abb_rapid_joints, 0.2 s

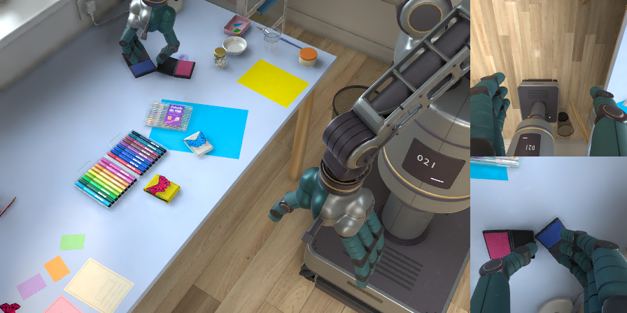R joints 65 39 -18 81 18 32 -26, 229 -999 799, 8 -18 -98, 42 -89 20, 53, tips 0 -42 232, 37 39 235, 0 39 235, -37 39 235. L joints -47 48 -25 93 1 51 117, 640 -130 986, 0 0 -100, 0 -100 0, 202, tips 0 120 232, 37 -117 234, 0 -117 234, -37 -117 234. Torso joints 74. Camera 1216 7 2005, -51 -33 -79, -56 83 1
T_ROB_R: MoveAbsJ [65.2,38.6,-18.5,80.5,18.1,32.3,-25.8], vmax, fine, tool0;
T_ROB_R: g_MoveTo 52.8;
T_ROB_R: Set_thumb [0.0,-42.1,231.8];
T_ROB_R: Set_index [36.8,39.2,234.5];
T_ROB_R: Set_middle [0.0,39.0,234.7];
T_ROB_R: Set_ring [-36.8,39.3,234.7];
T_ROB_L: MoveAbsJ [-46.6,48.4,-24.9,92.8,1.0,51.2,117.2], vmax, fine, tool0;
T_ROB_L: g_MoveTo 201.7;
T_ROB_L: Set_thumb [0.0,119.6,231.8];
T_ROB_L: Set_index [36.8,-116.9,234.5];
T_ROB_L: Set_middle [0.0,-116.9,234.5];
T_ROB_L: Set_ring [-36.8,-116.9,234.5];
Set_torso [74.2];

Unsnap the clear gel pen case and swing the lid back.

T_ROB_R: MoveAbsJ [65.0,38.4,-18.5,80.8,18.1,32.1,-25.7], vmax, fine, tool0;
T_ROB_R: g_MoveTo 55.0;
T_ROB_R: Set_thumb [0.0,-44.7,231.8];
T_ROB_R: Set_index [36.9,41.8,234.6];
T_ROB_R: Set_middle [0.0,41.7,234.8];
T_ROB_R: Set_ring [-36.9,41.9,234.7];
T_ROB_L: MoveAbsJ [-46.8,48.4,-24.9,92.9,0.8,51.0,117.1], vmax, fine, tool0;
